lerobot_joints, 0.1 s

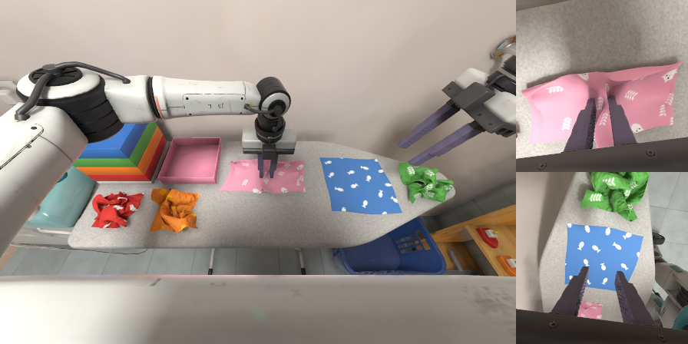R joints 124 74 -119 99 -67 87 -67, 423 -373 1030, 0 25 -97, -100 0 0, 45. L joints 88 6 -99 81 -91 81 -106, 454 -27 893, 0 0 -100, -2 -100 0, 21. Torso joints 387. Base. Head 0 55. Camera 141 0 1345, 58 0 -82, 0 -100 0
{"right_j1.pos": 124.4, "right_j2.pos": 74.3, "right_j3.pos": -118.8, "right_j4.pos": 98.8, "right_j5.pos": -67.2, "right_j6.pos": 87.3, "right_j7.pos": -67.3, "right_grip.pos": 35, "left_j1.pos": 88.1, "left_j2.pos": 6.2, "left_j3.pos": -98.5, "left_j4.pos": 81.4, "left_j5.pos": -90.6, "left_j6.pos": 81.1, "left_j7.pos": -105.6, "left_grip.pos": 17, "t1.pos": 386.8, "forward.pos": 0.0, "left.pos": 0.0, "turn_left.pos": 0.0, "pan.pos": 0.0, "tilt.pos": 54.9}

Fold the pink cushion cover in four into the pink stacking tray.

{"right_j1.pos": 124.3, "right_j2.pos": 74.1, "right_j3.pos": -118.8, "right_j4.pos": 98.6, "right_j5.pos": -67.1, "right_j6.pos": 87.3, "right_j7.pos": -67.4, "right_grip.pos": 35, "left_j1.pos": 87.7, "left_j2.pos": 6.3, "left_j3.pos": -98.8, "left_j4.pos": 81.4, "left_j5.pos": -91.0, "left_j6.pos": 80.6, "left_j7.pos": -105.7, "left_grip.pos": 16, "t1.pos": 386.5, "forward.pos": -0.1, "left.pos": 0.0, "turn_left.pos": 0.0, "pan.pos": 0.0, "tilt.pos": 54.9}
